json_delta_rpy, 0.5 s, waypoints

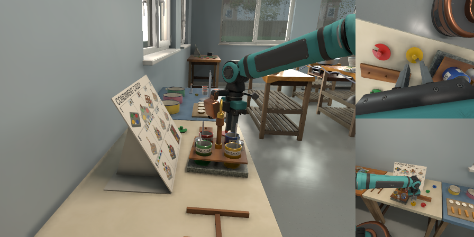R 489 -369 67, 2 2 -100, -55 83 1, 26. Camera 503 576 408, 20 -93 -31, -98 -21 1

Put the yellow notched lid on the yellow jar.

{"arm": {"position": {"x": -8.8, "y": -4.2, "z": -11.9}, "rotation": {"roll": -1.1, "pitch": 0.9, "yaw": -3.0}}}
